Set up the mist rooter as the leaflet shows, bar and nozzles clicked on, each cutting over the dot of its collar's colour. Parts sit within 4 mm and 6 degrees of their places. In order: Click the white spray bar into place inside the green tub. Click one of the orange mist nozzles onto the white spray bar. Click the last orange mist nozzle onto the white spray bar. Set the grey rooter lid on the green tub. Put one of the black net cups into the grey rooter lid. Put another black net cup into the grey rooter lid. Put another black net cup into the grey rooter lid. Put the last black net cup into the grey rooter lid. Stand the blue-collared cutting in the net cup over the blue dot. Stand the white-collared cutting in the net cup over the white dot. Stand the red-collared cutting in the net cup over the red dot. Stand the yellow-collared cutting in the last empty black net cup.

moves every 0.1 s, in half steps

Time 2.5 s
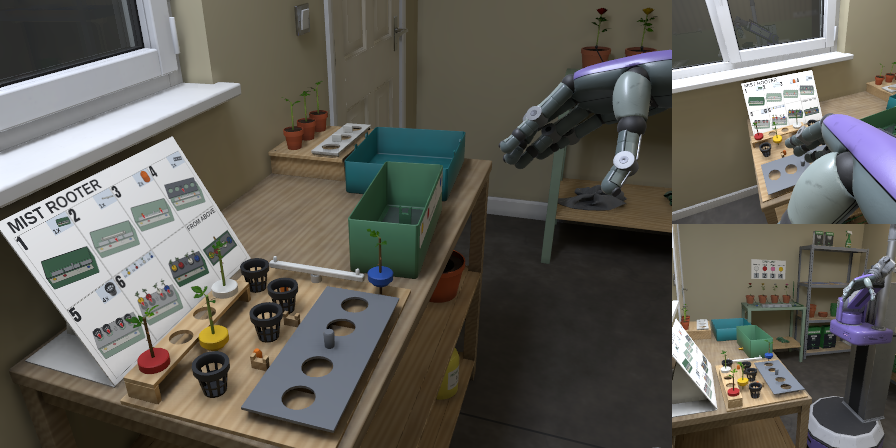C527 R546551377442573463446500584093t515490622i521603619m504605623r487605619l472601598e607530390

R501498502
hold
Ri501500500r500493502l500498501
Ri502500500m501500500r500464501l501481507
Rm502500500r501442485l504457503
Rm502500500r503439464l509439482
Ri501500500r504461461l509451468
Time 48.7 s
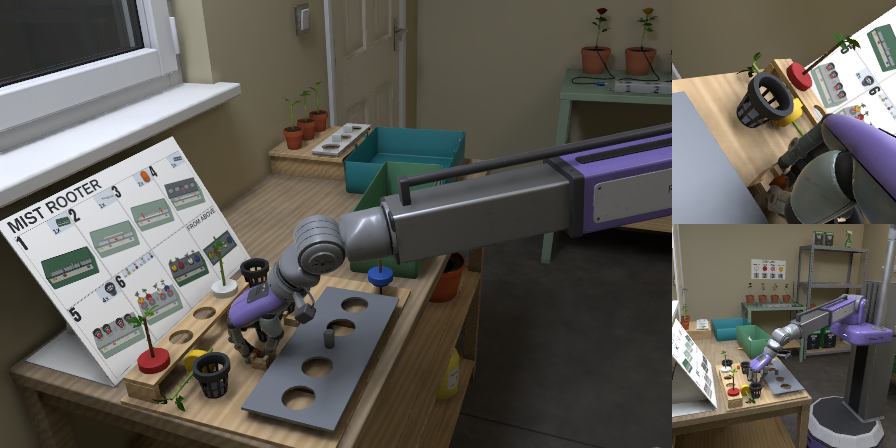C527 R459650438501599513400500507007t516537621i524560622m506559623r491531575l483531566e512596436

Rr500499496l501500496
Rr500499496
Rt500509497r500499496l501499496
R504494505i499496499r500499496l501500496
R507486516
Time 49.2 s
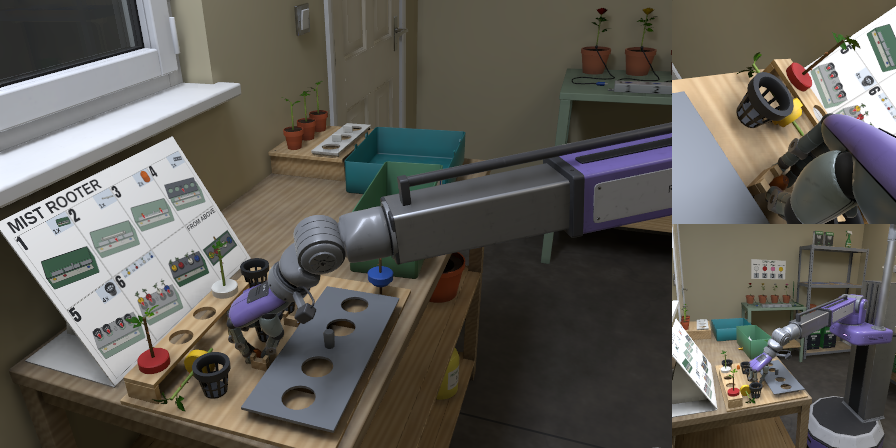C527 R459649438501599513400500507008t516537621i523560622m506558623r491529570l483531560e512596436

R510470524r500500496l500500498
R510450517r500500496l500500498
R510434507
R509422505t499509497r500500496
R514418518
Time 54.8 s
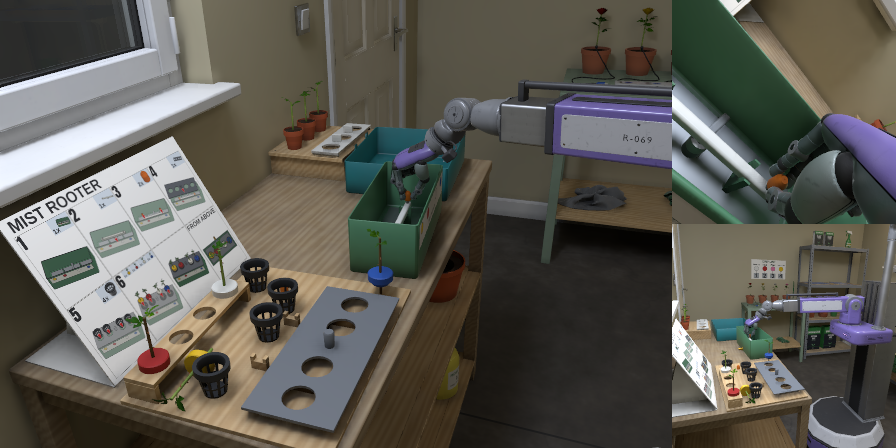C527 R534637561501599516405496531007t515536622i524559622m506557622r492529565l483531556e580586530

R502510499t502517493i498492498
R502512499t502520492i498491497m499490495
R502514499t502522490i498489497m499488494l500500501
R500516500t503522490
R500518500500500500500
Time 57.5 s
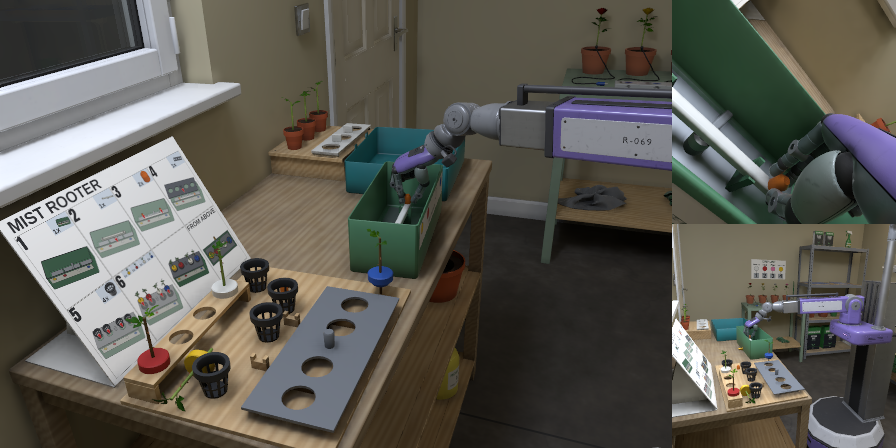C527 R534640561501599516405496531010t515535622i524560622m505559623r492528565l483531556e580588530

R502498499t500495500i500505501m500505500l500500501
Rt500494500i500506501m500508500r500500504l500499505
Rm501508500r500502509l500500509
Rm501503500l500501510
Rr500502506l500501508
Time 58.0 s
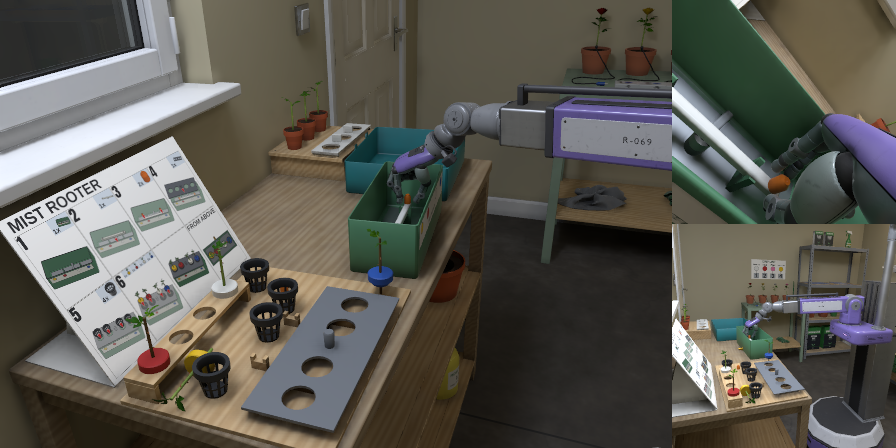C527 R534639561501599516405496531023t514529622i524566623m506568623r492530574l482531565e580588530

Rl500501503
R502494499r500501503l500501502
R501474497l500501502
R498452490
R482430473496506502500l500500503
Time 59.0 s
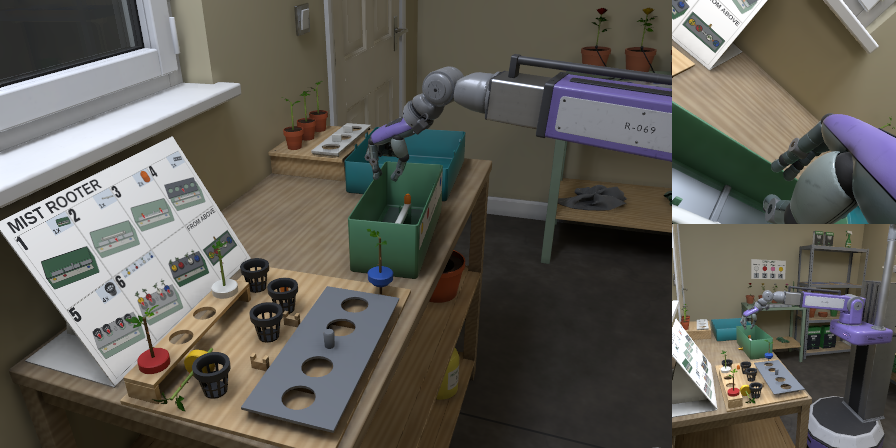C527 R518617543498600508412495548023t514529622i524566623m506567623r492531578l482532570e568571517

R427486419488522507500
R426492417488522507500
R424498418488522507500
R424502418488522507500
R427510419488522507500
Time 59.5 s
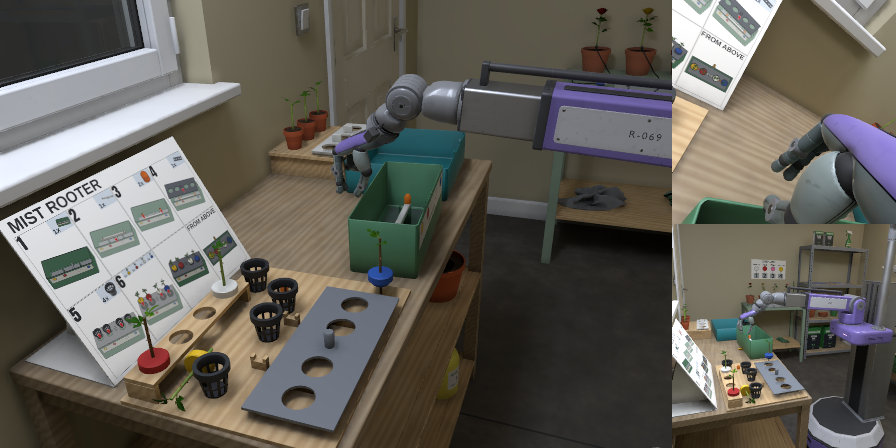C527 R498617521493600498424495565023t514529622i524566623m506567623r492531578l482532570e551569499

R427516419488522507500
R428524420490522507500
R430532420490520507500
R432540421491520508500
R435546426491520508500
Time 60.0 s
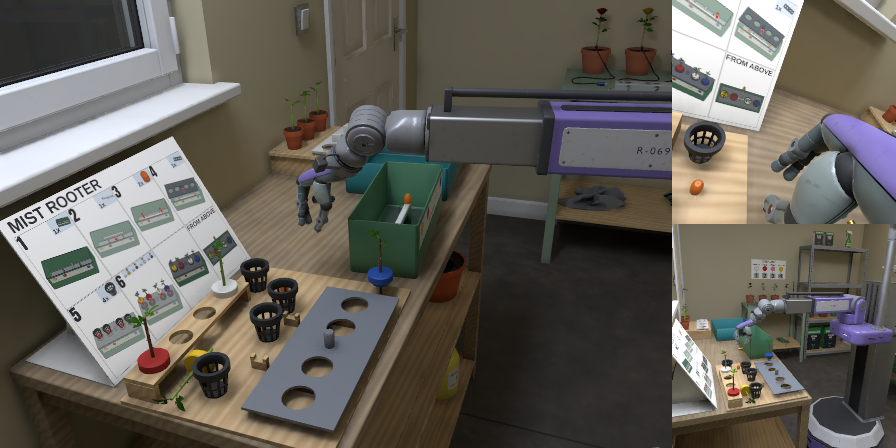C527 R479625500486599492438498578023t514529622i524566623m506567623r492531578l482532570e533576482

R441552434490518507500
R452556447492514506500
R469552465495508504500
R483544481
R494524496
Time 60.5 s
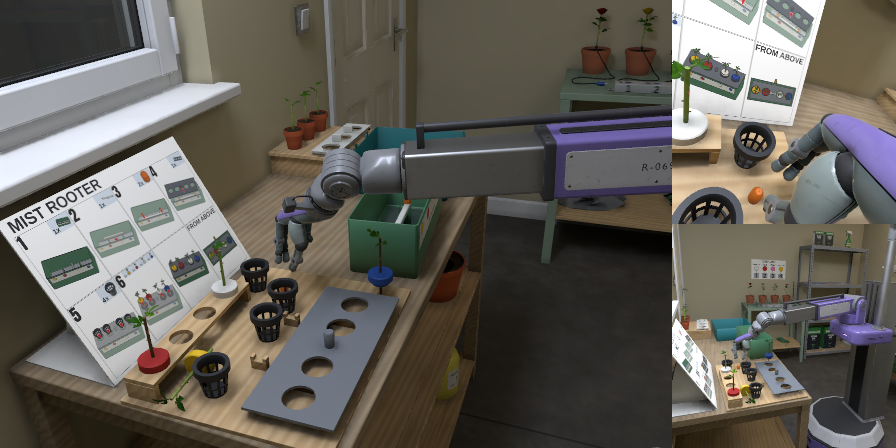C527 R469638490482598489445499583023t514529622i524566623m506567623r492531578l482532570e522588471

hold
hold
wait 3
R503496503
hold
hold
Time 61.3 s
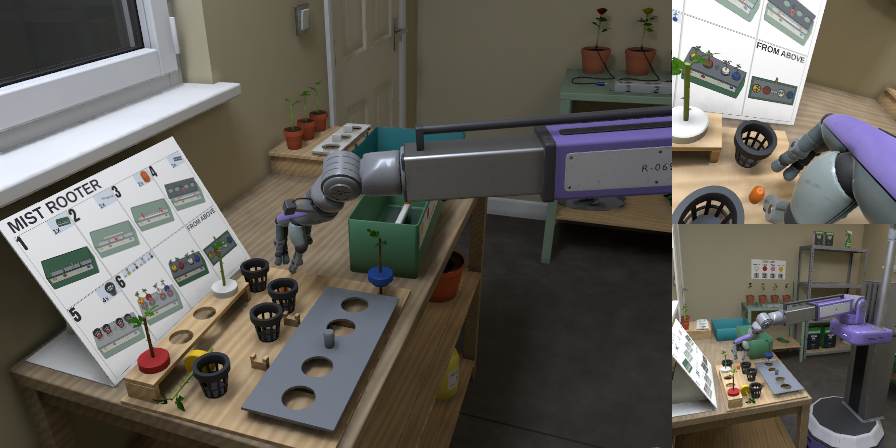C527 R469638490482598489445499583023t514529622i524566623m506567623r492531578l482532570e521588472

hold
R499514498
R497530497
R496540495
R496540495
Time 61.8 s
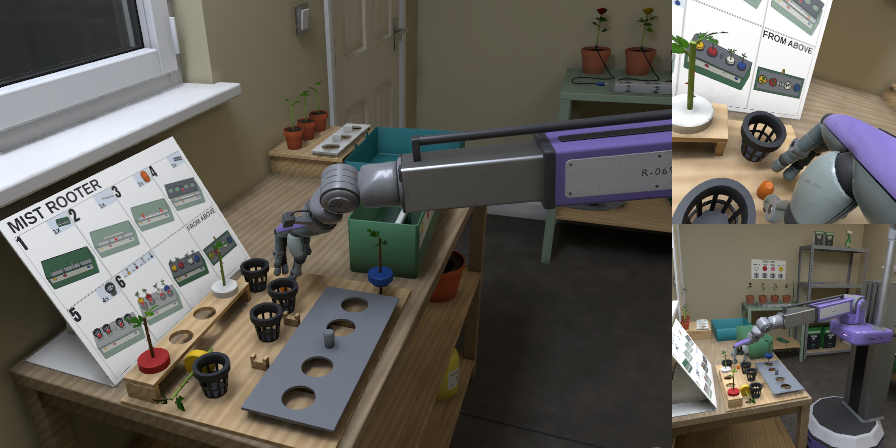C527 R468645489482598489445500583023t514529622i524566623m506567623r492531578l482532570e521593471

R496534495
R497524497500502500500
R500512500
hold
R503500501
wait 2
Rt501504500i500493499m500497500
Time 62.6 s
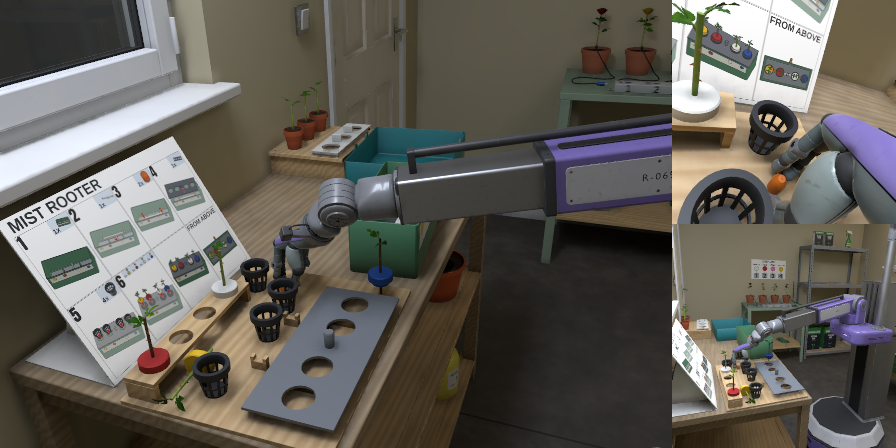C527 R467650489482598489445499584023t514529622i524566623m506566623r492531578l482532570e519598470

Rt501505500i500492499m500496500
hold
Rt500505500i500495499m500495500
Rt500499500i500499500m500495500
Rt500499500
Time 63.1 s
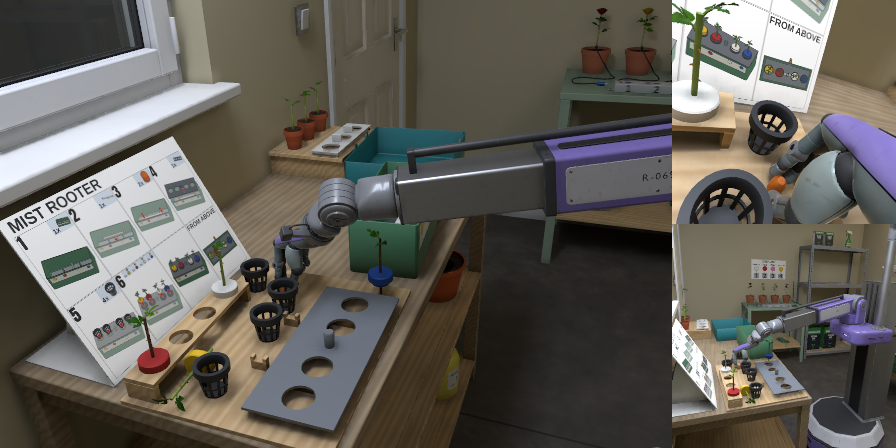C527 R467650489482598489445499584012t515533622i524559622m507562623r492531578l482532570e519598470

Rm500495500
Rm500495500
Rm500495500
Rm500495500
R502500499497500499500t500505499i500498500m499498499
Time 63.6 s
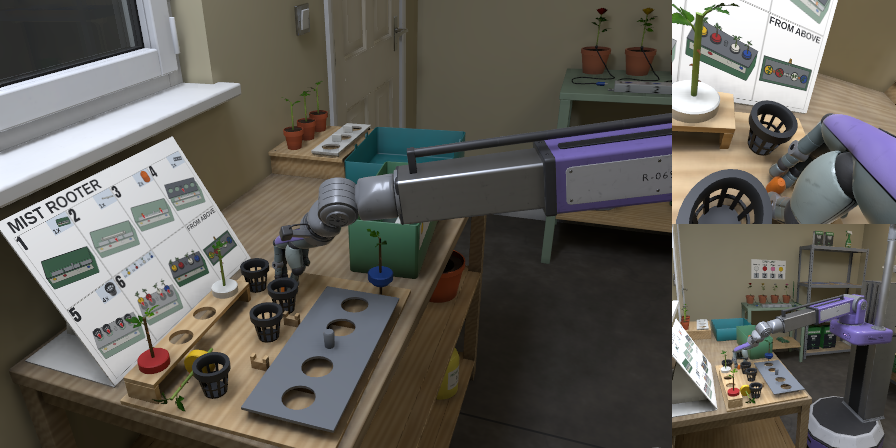C527 R467649489482598489445499584012t515531622i524559622m507557623r492531578l482532570e519598470

Rt501511497i499496499m499497498r500499498l501500499
Rt501516494i499493498m499494496r500499496l501499496
Rt501516494i498492498m499492496l502499496
Rr500499496l502499496
Ri498492497r500499496l502500496
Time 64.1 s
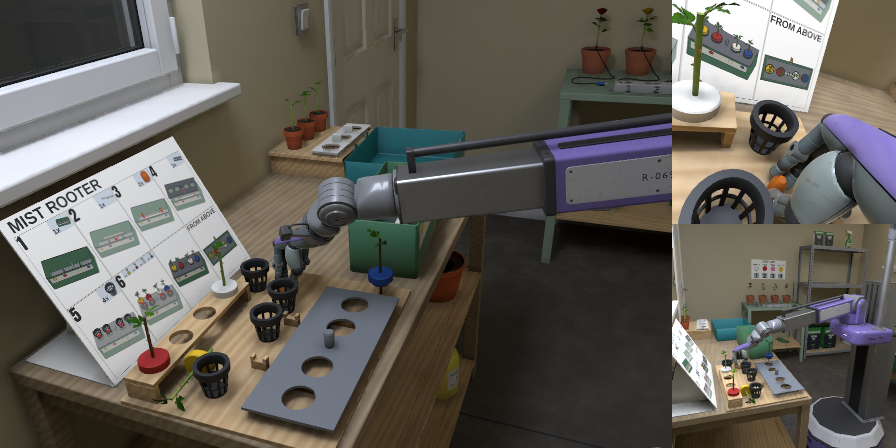C527 R467650489482598488445500584007t515535622i523558622m506556622r492530574l483531566e519598470

Ri499492498r500499496l501499496
Rm500493497r500499496l501499496
Rr500499496l500500497
R503496501r500499496
R503478501t501512496i498494498m500494498r500499496l500500498
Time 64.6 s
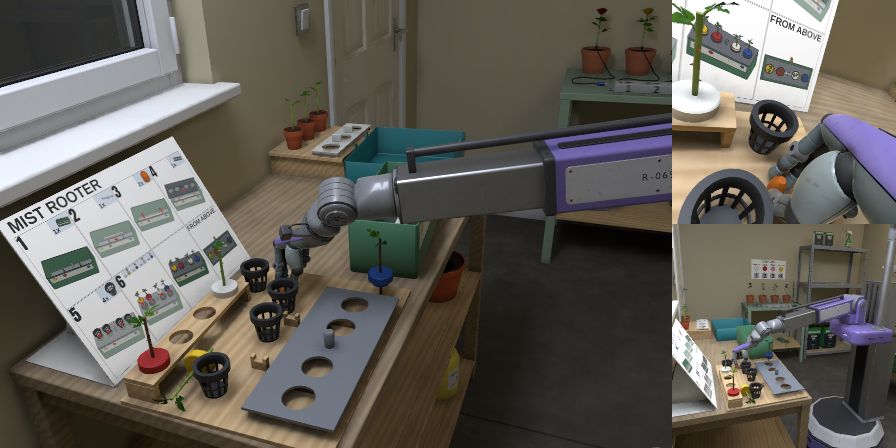C527 R467650489482598488445500584007t515534622i524557622m506556622r492529569l483530560e519598470

R507454506500498500500t500511496i498495498m500495498r500499496l500500498
R525432522501488502500t500510497r500500496
R543422538501478502500l500501499
R557418549503474503500r499500497l501501499
R563418553503472503500t501513495r499500497
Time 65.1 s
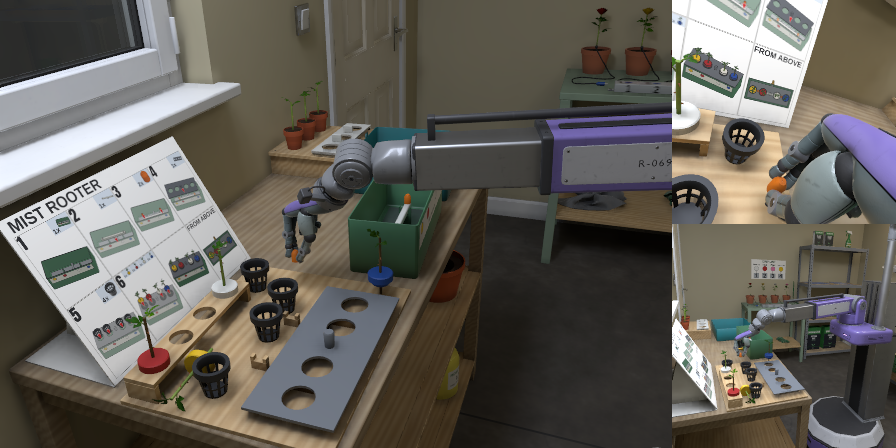C527 R474634495483598487435499576008t515534622i523557622m506556623r492528565l483531557e528584478

R568422555503468501500t501515494i499494498m499494497
R573428555503466501500i499493498m499493497
R583438555503468501500l500500501
R591454552501472502500t501514495m500493497
R599472550501472502500
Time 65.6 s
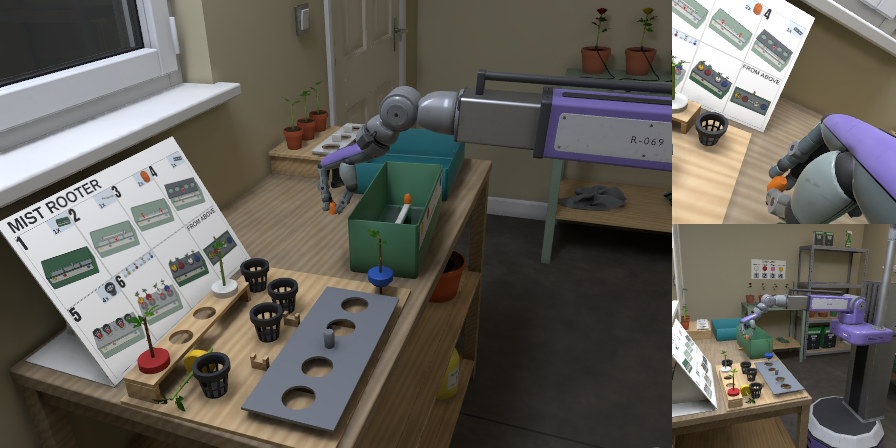C527 R494617508485598485417496556007t515535622i524557622m506556623r492528564l483531556e550571495

R602490549503470501500
R602514547503470501500
R594536546503470501500
R572560534503478501500
R545574524502486499500
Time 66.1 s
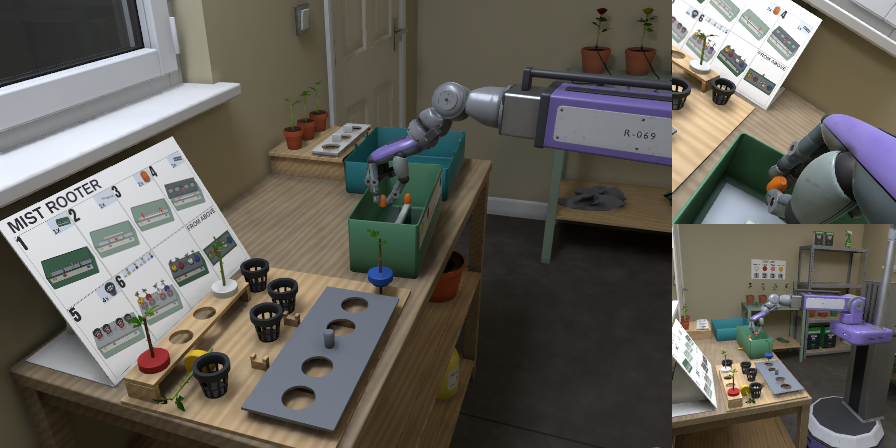C527 R518622519487598484406493534007t515534622i524557622m506556623r492528564l483531557e573576508

R522568510
R509552505
R503528501500500500500
Rt500510497i499495499m500496498
hold
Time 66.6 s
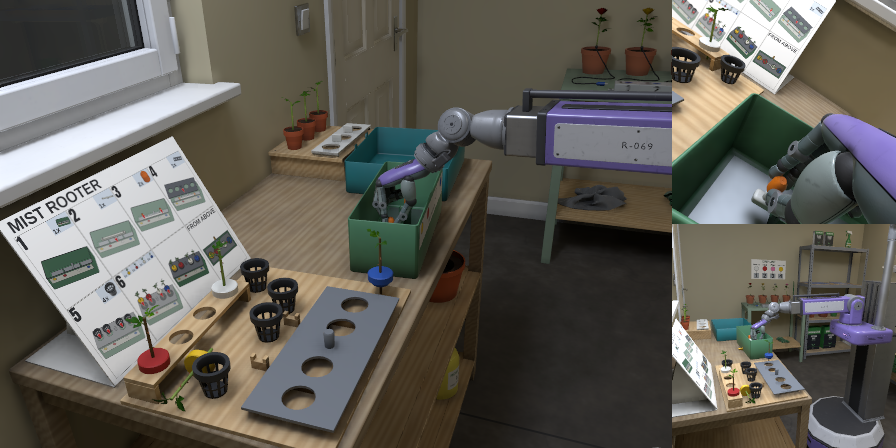C527 R520634521488598484405493531007t515534622i524557622m506556623r492528564l483531557e575586510

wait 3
R502500499
hold
hold
R500498500
hold
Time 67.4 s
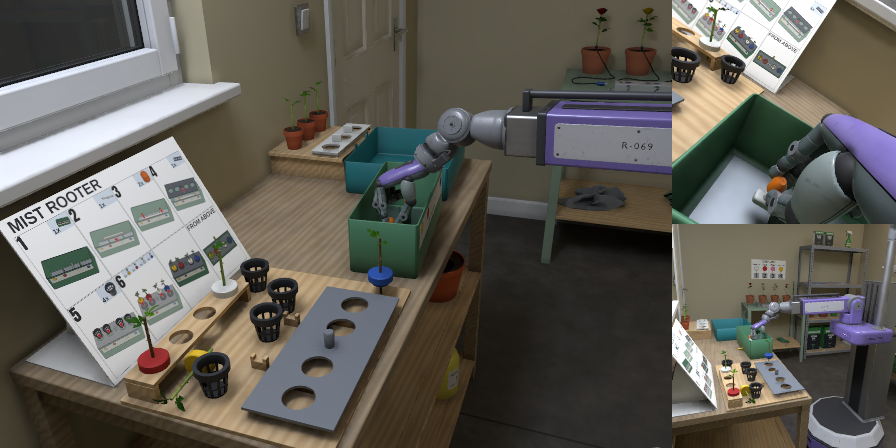C527 R520634521488598484405493531008t514534622i524557622m506556623r492528564l483531557e575586510

hold
R502504499502500495500
R499510498506500489500
R499514498
R500516500
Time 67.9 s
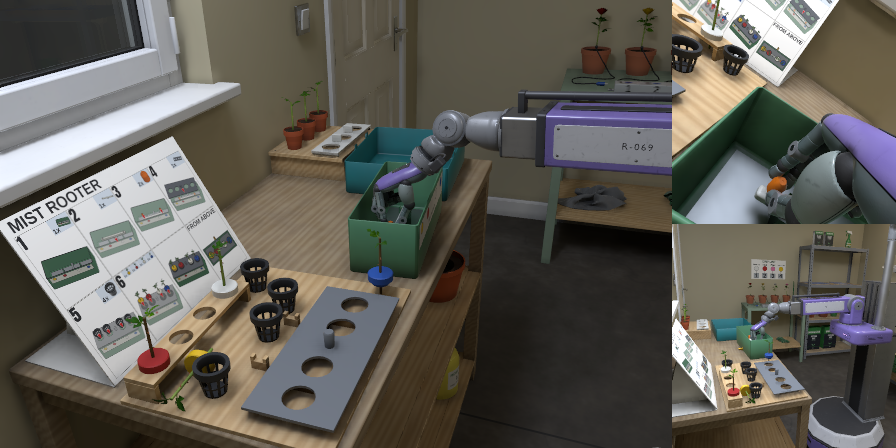C527 R520637520493599486405498531008t514534622i524557622m506556623r492528564l483531557e573586509

R503510501
hold
R502500499t501512496i499494498m500495498
Rt500510496i499495498
Rt500511496
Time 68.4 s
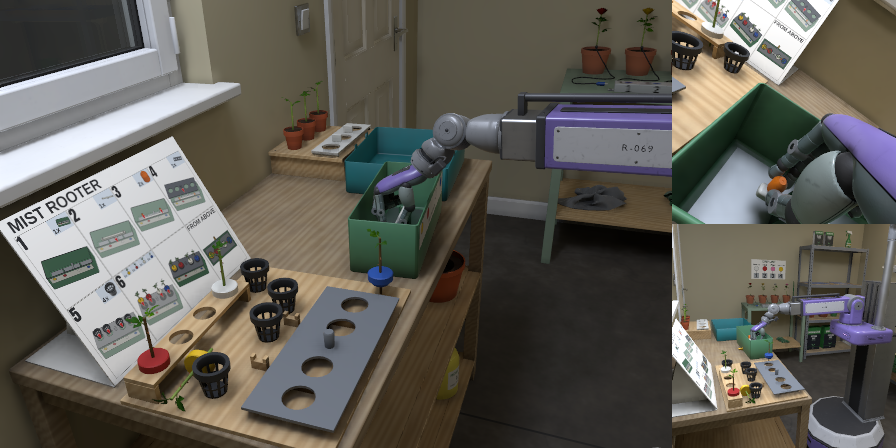C527 R520637520493599487405497531007t514534622i524557622m506556623r492528564l483531557e573587509

R502502499t501517493i498491497m499492496r500501499
R502504499
R502508499t502519493i498490497m499490496
R500512500t502521491i497489496m500489495
R500514500t503523490i497488496m500488495
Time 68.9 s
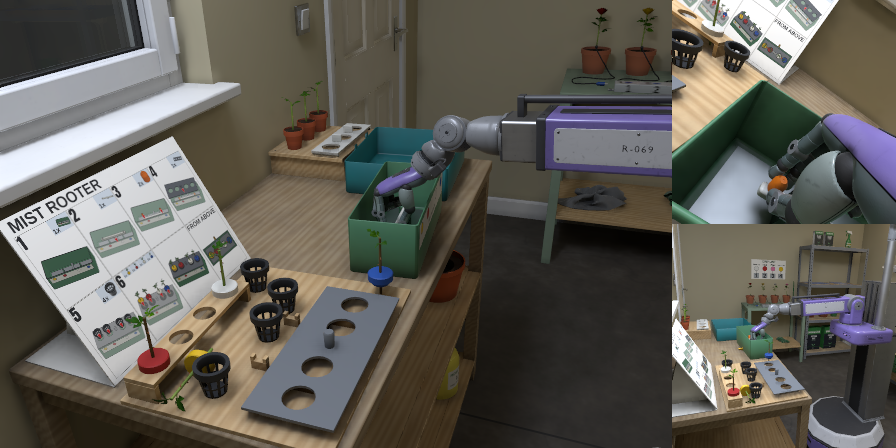C527 R520639520493599487405497531006t514535621i523556621m507556622r492529564l483531557e573588509

R502516499499500498500m499488494
R502520499
R502520499
R502516499
hold
Rt504524489i498489496
hold
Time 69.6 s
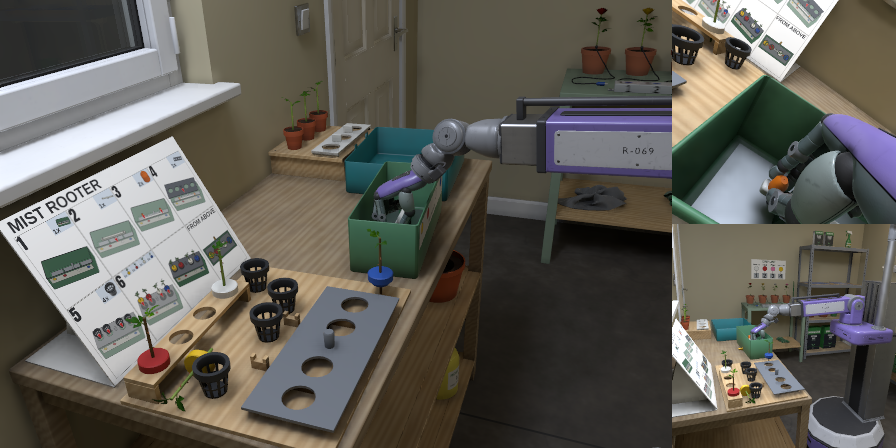C527 R520640520493599487405497531005t515535621i523556622m505555622r492529564l483531557e572589509

hold
R500504500t503521491i498490497m500491496
R500496500t502518492i498492497m500492496
R500492500t502517494m500492497
R502490499t502516494i499493498m500493497
Rt502514495i499494498m500494497r500500498l501500500
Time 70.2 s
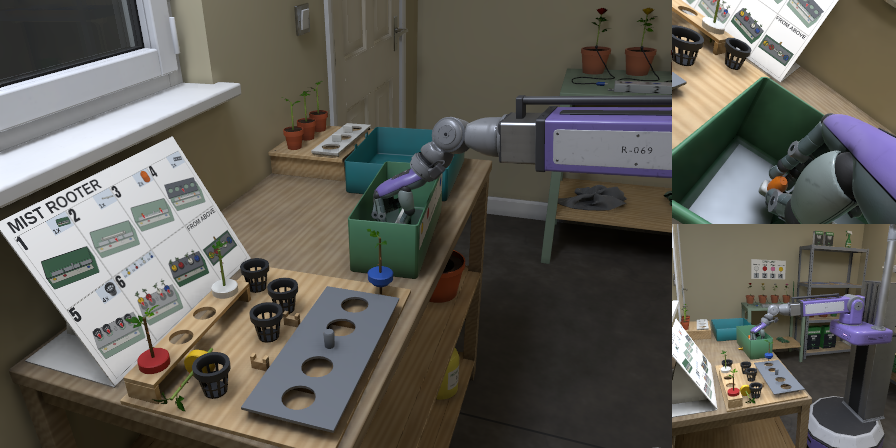C527 R520639520494599486405498531006t515535622i523556622m506556622r492529564l483531557e572588509

R502492499t502515494m500493497
hold
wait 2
R502496499t501507497i499497499m500497498r500500499
Rt500500501i501500500m500500499r500500501
Rt500499500i500501500m500501500r499500500
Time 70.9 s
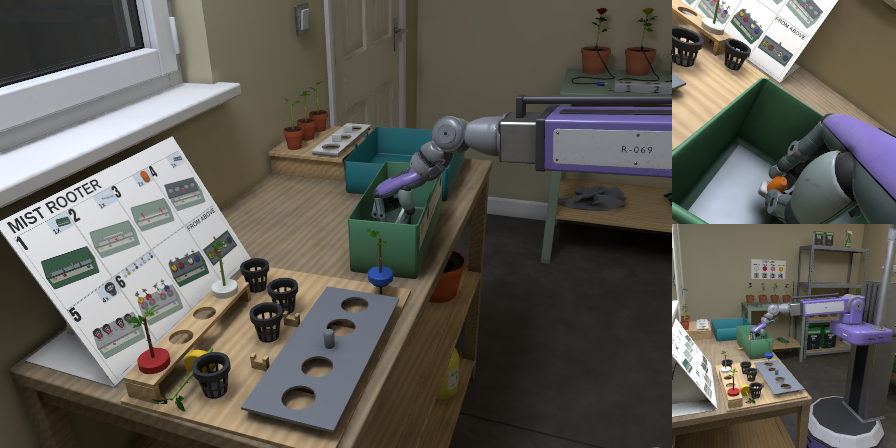C527 R520639520494599486405498531008t515533622i524557622m506556622r492529564l483531556e572588509

Rr500500499
R502498499t500500499i499501500m500501500r500500499
Rt500499499i500501500m500501500
Rt500496500i500505501m500506500r500500501l500500501
Rt501494500i500509501m500510500r499501505l500500505
Rt501496500i500507501m500509500r499501506l500499507
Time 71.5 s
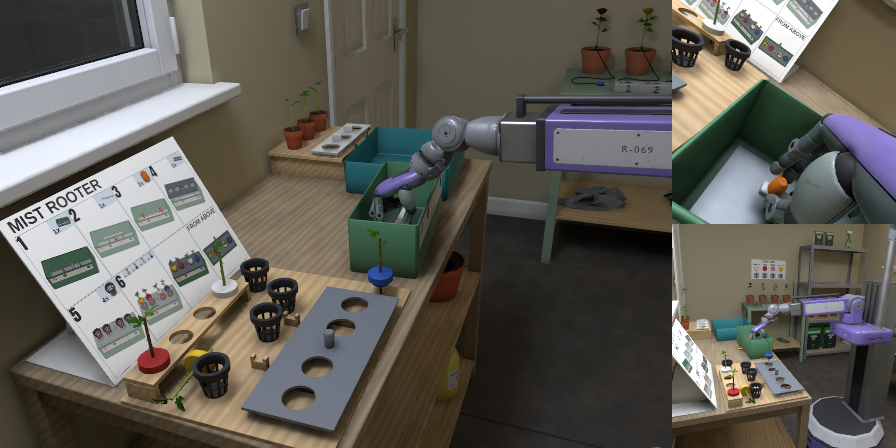C527 R520639520494599486405498531022t515528622i524564623m506565623r492529567l483531559e572588509

Rt500499500i500504500m500504500l500501507
Rt500501500r500500506l500501505
Rm500499500r500500505l500501503
R503496501r500500504l500500505
R506476504r500502504l500501506
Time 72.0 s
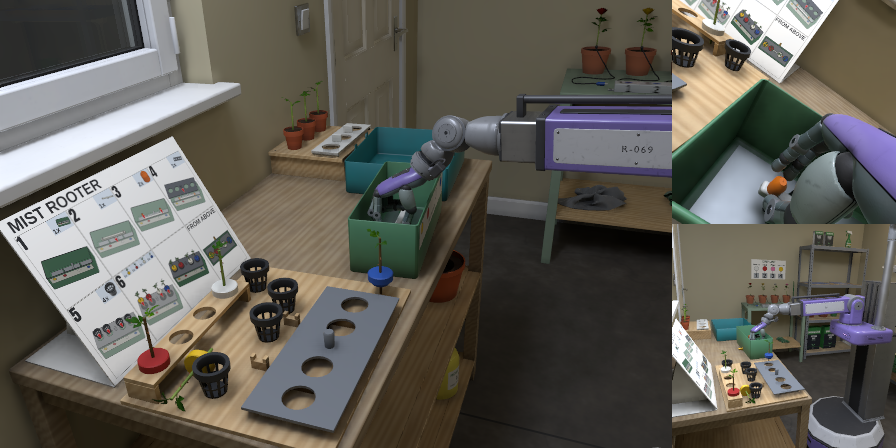C527 R520638520494599486405498531023t515528622i524567623m506567623r492530575l482531567e572588509

R508454503500502500500
R500434489497506503500
R487428471493510505500
R480434461490512507500
R480454465492510506500
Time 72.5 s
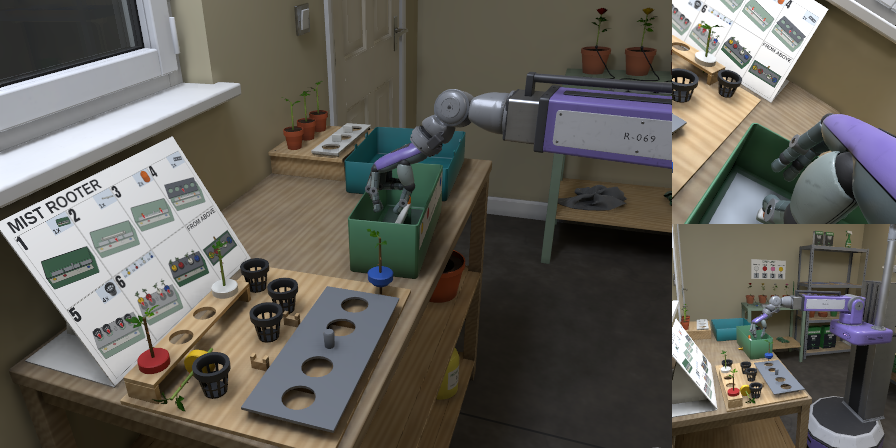C527 R518623515489598482407497538023t515528622i524567623m506567623r492532578l482532570e573577505

R488474477493506505500
hold
hold
hold
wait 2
Rt500496501i500506501m500497499
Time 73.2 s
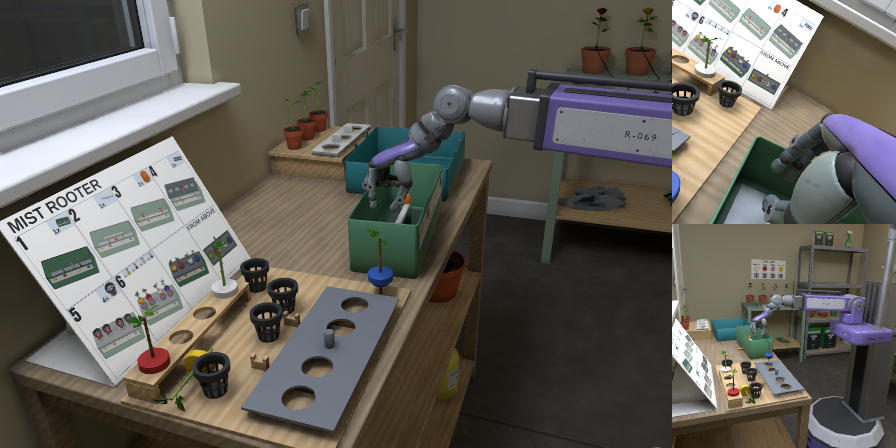C527 R517621513487597481408496539023t515528622i524567623m506567623r492532578l482532570e572575503

Rt500485503i498518501m499489494
Rt500472502i497529498m499476479
Rt500471500i494529495m500475471
Rt500475497i495520495m501483476
Ri495510497m501493486
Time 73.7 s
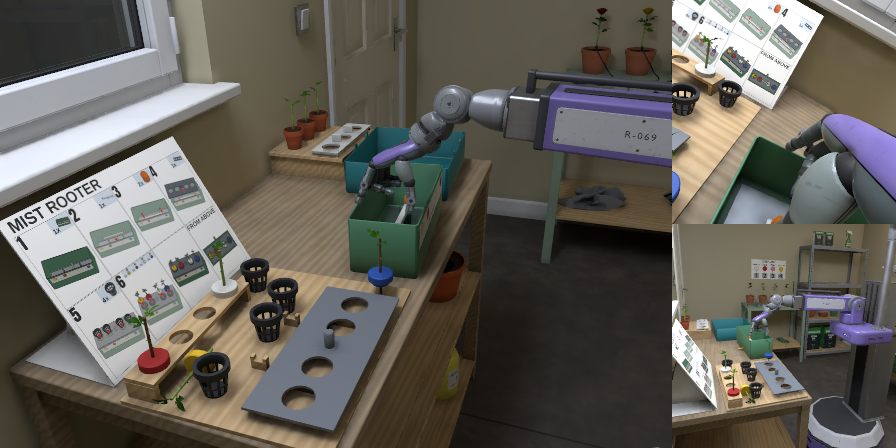C527 R517621513487597481408496539061t515494623i518602619m506538594r492532578l482532570e572575503

Rm501497494
Rm500498494
R499496498t500503500i499499500m500499496
R495486485496504502500t500506500i500495501
R491474465493508505500t500509500i500492502
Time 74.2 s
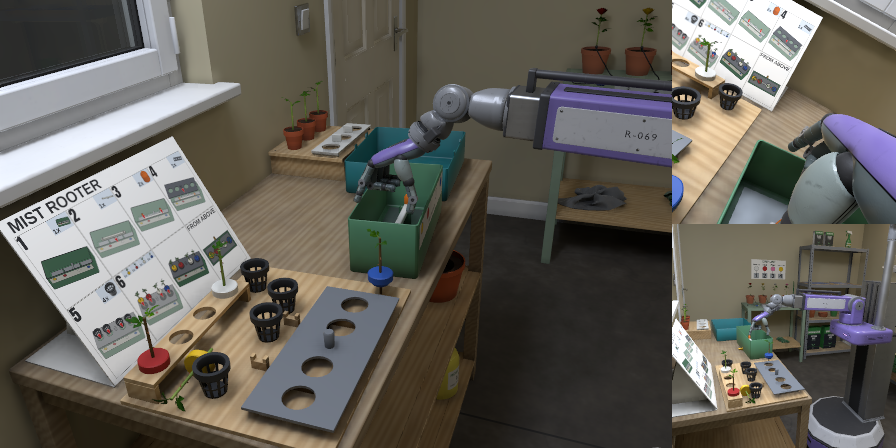C527 R516619511486597479409496541059t515494622i516600619m506536587r492532578l482532570e572574502

R484460439488514507500t500510500i500491503
R477452423484518509500t500511500
R471454410483520512500t500512500i500496501
R468462403483520512500t500511500i500495501
R465476402481520513500t500508500i500492501
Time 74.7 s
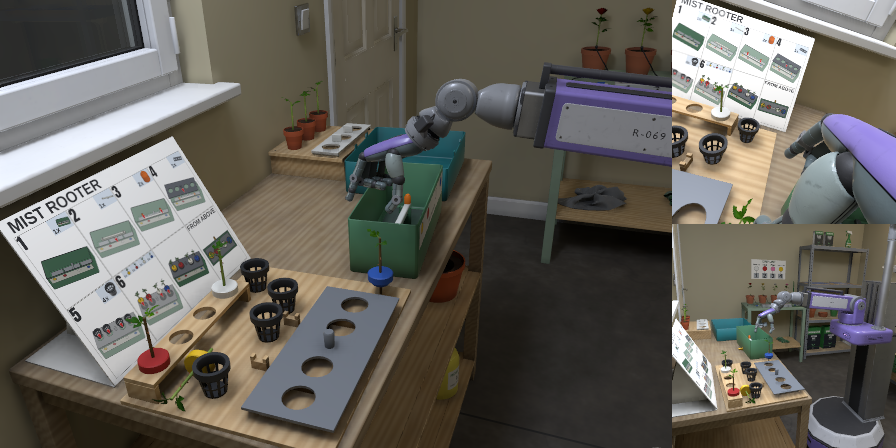C527 R508609489474592471417494556037t515511622i516591622m506536587r492532578l482532570e570568485

R463490401480522513500t500506500i500492501
R461504401480522513500t500504500i500491501
R460516400481522513500t500504500i499491500
R468526403481520513500t500503500i499490500
R477534403481520513500t500504500i500489500
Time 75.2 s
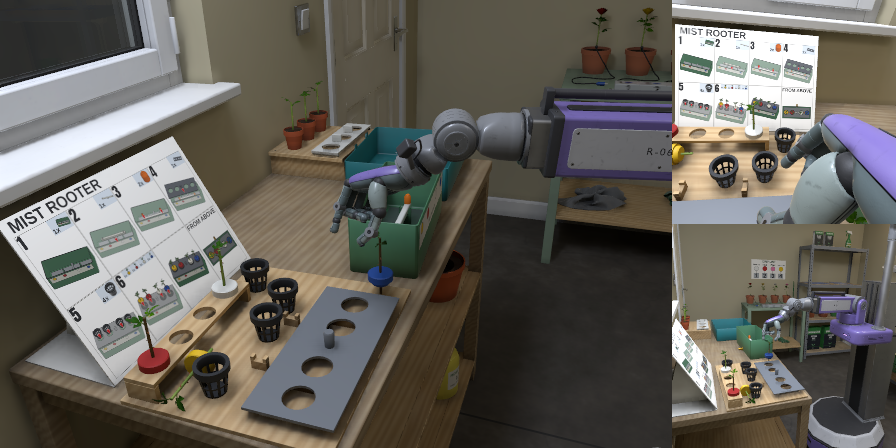C527 R497612463458583463430496572024t515518622i515576623m506536587r492532578l482532570e565573464

R489546406481520513500t500506500i500494500
R498558411483520512500t500506500i500496500
R500568426486516508500t500506500i500496500
R493570444492510506500t500499500i500498500
R488560468t500504499i500492499m500499498r500499498l500500499
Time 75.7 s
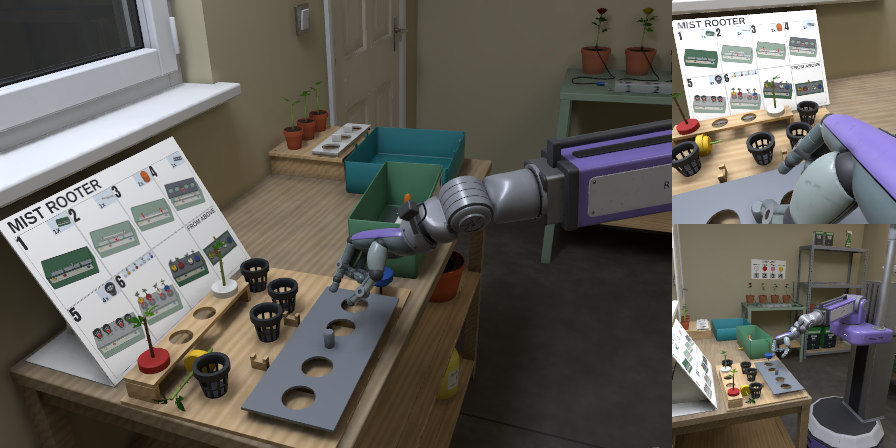C527 R495628444446575461441499580014t515523622i515569623m506536587r492532578l482532570e566589445

R488544483t500502500i500499500m500500499r499500500l500501501
R493524494t500501500i500498500
Rt500505499i501495499m500500499r500500498l501500500
Rt500502500i500501500m500500501r500500499l500500501
hold
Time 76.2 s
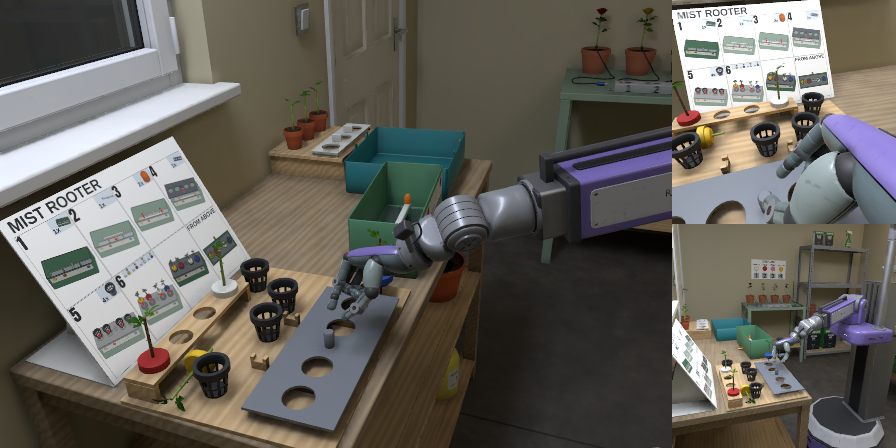C527 R493633442446575461441499580007t515528621i516565622m506536586r491532578l482532570e564594443

hold
hold
R497512497
R490526493498500501500
R486536489
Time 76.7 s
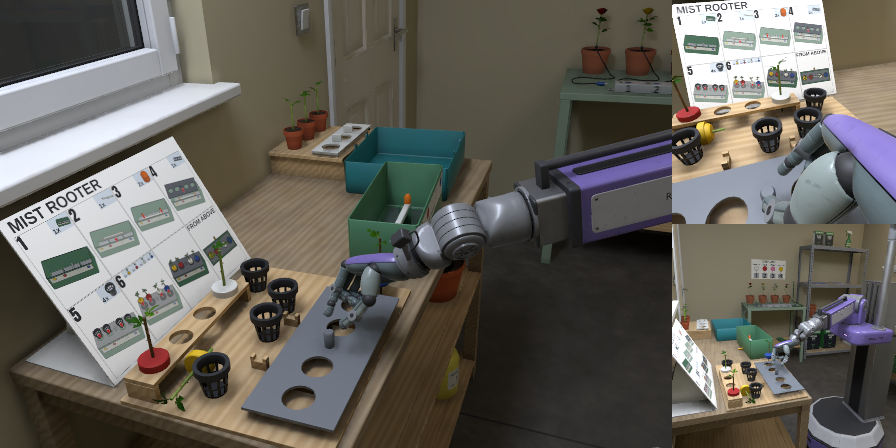C527 R492636441446574460441500580009t515527622i515568623m506536587r491532578l481532570e562596443

R486534489
R490530491
R491522495
hold
hold
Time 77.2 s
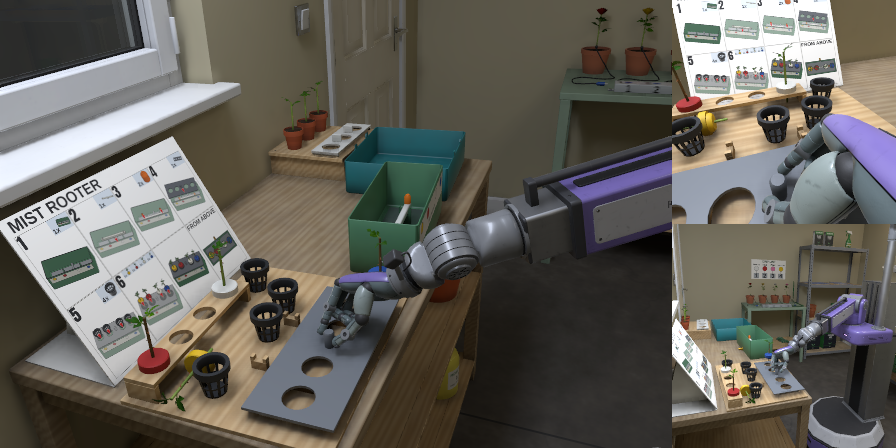C527 R489642439446574460441500580009t515527622i515568623m506536587r491532578l481532570e559602441

R503498501
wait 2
Rt500503500i500498500
Rt500504500i500497500
R501498502t500504500i500497500
Rt500504500i501496499
Rt500504500i501495499
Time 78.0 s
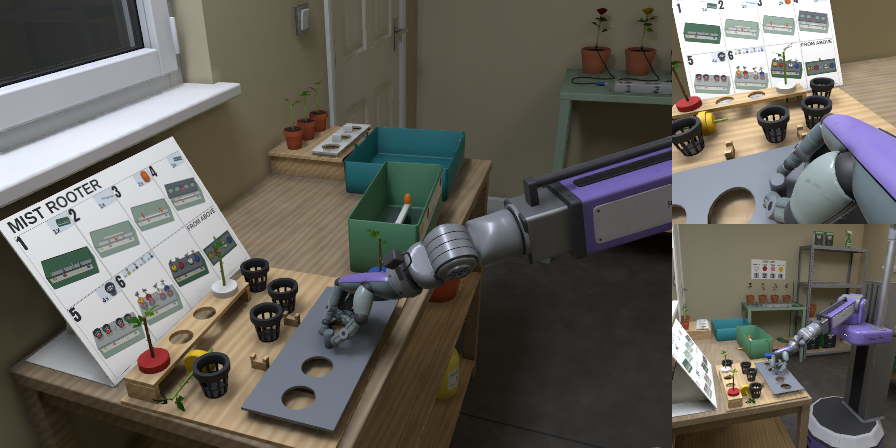C527 R489642439446574460441500580003t515532622i516564622m506536587r491532578l481532570e559602441

Ri500498500
Rt499500500i499505501
Rt500506498i500499500m500500499r500499499l501500499
Rt501512495i501491498m500498496r500499496l502499496
Rt502515494i502486497
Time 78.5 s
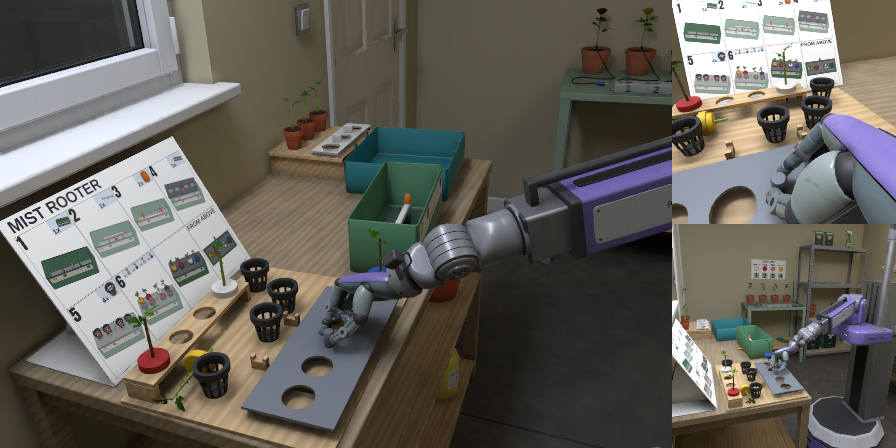C527 R489643439446574460441500580000t515536621i515564622m506535585r491531576l482531568e559602441

Rm500498496r500499496l502500496
Rt501514495i502485496m500498496r500499496l502500496
Rt501509497i501491498m500498496r500499496l501500496
Rt501505499i501495499m501499496r500499496l501499496
Rm501499496r500499496l501499496
Rm500499496r500499496l501500497
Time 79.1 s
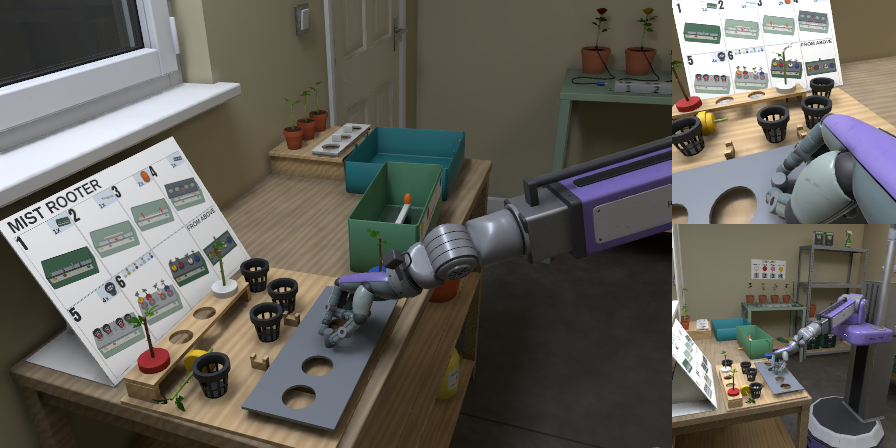C527 R489643439446574460441500580000t515536621i516564622m507532577r492529569l484530560e559602441

Rm500499496r500499496
R500496500
R498484490
R495468483m500501498r500500497
R494448481
R492428486t501507498m500501498
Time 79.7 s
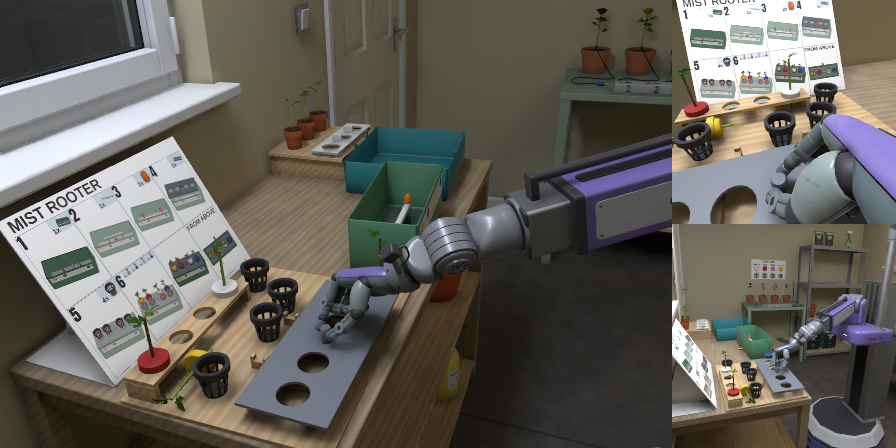C527 R488637436446575461441500581000t515535621i516564622m507532573r492528567l484531558e558597439

R491408489t501509497i501492498m500500498r500500497
R492394491t501510496i501490498m500500498l500500499
R492386492t502511496i502488498m500500498
R494386501t503513495i502487497r500500497
R498394525t502514494i502485496m500500499
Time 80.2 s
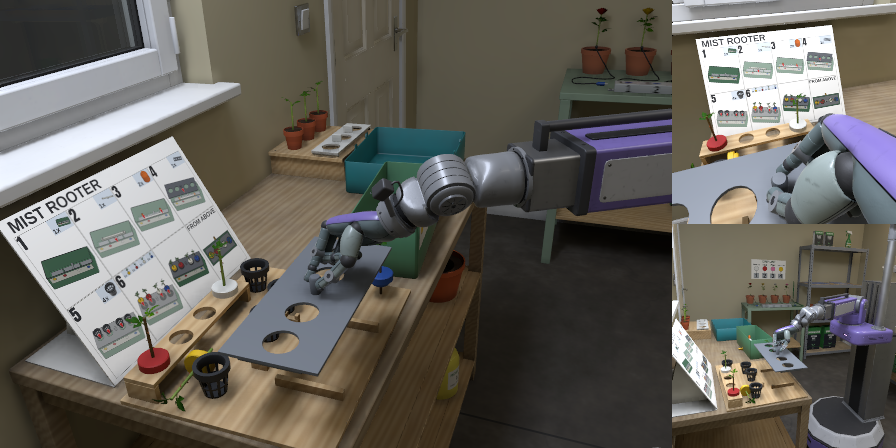C527 R485611434447575461441500581000t515536621i516564623m507533571r492528565l483531557e556576437

R506410552498498501500
R518442580t502516494i502484496r500501498
R526468600
R531486609
R530494613500498500500
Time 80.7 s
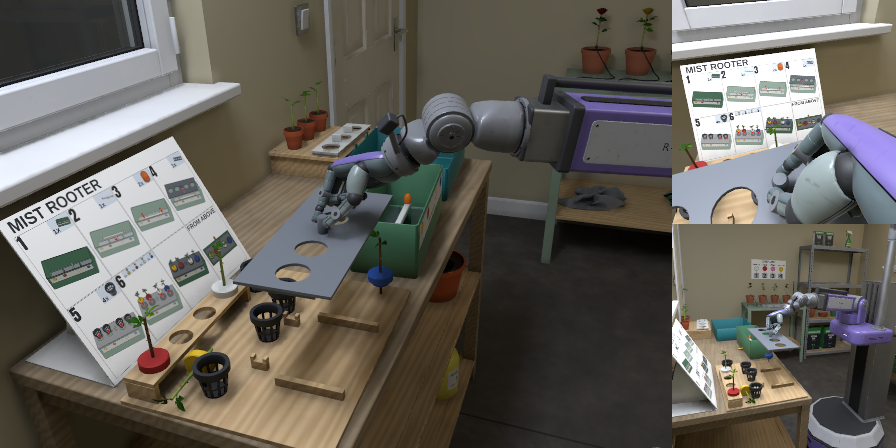C527 R490598454447574459440501580000t514537621i516563622m507533570r492529564l483531557e560566454

R529498612
R530496613
R533496610501500502500
R536496611501498502500
R539498609
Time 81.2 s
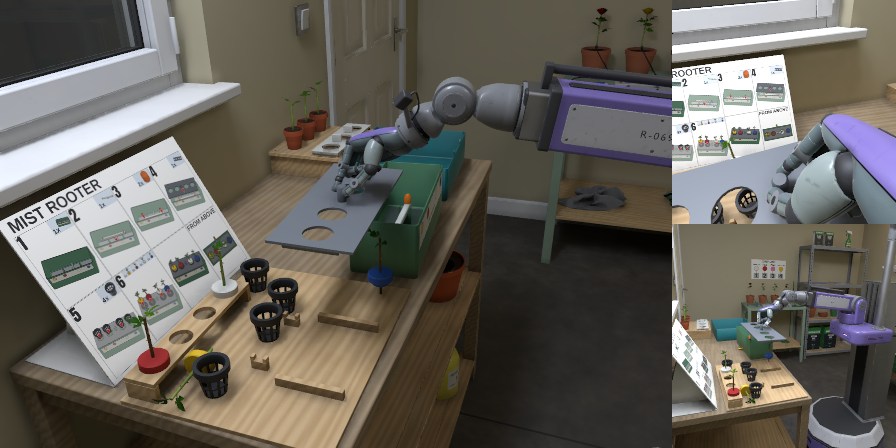C527 R498598482447574458438501579000t514536621i516563622m507533570r492529564l483531557e568566477

R542498606t504516494
R545498602500500500500
R549500605
R552500604502498499500
R555500600
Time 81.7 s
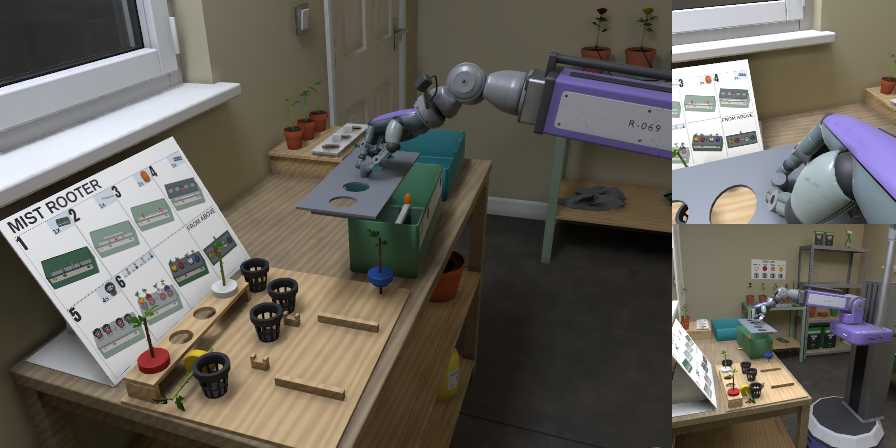C527 R510598509448574458437500578000t515536622i516563622m507533570r492529564l483531557e577566499

R556500598
R559502599500500500500
R558510597500498500500
R555522594
R542546575
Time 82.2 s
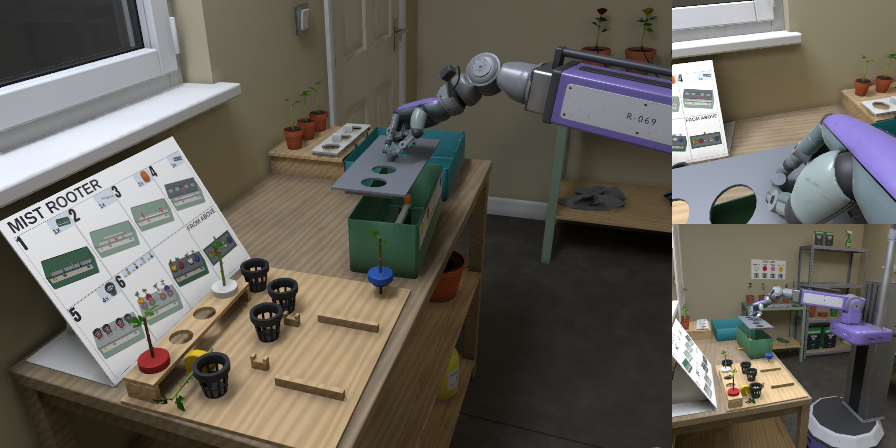C527 R524601534449574457436500577000t515536622i516563622m507533570r492529564l483531557e588568519

R529564551
R516564526
R507550510
R503526503
R503508501
